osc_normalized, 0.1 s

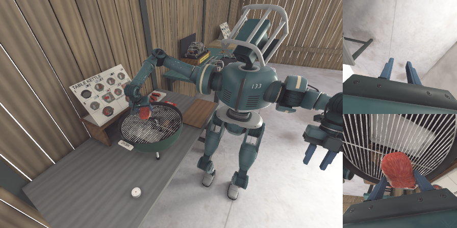R 340 -495 306, -42 -14 -90, 51 -85 -11, 73. L 391 304 380, 31 0 -95, 1 100 1, 34. Base. Camera 887 82 856, -65 -45 -61, -52 85 -7

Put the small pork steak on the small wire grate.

[0.059, 0.089, -0.034, 0.001, 0.005, -0.119, -0.22, 0.000, 0.000, 0.000, 0.000, 0.000, 0.000, 0.39, 0.000, 0.000, 0.000]
